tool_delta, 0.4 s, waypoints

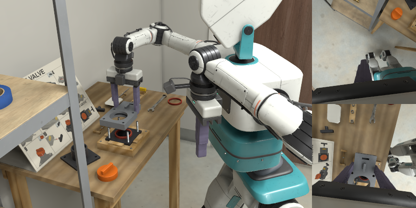R -129 693 1291, 0 100 0, 92 0 -38, 76. L 107 575 828, 0 100 0, -24 0 97, 0. Base. Camera 804, -1 46 89, 100 2 0

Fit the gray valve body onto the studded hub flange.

R499518511499500499490 B500500500
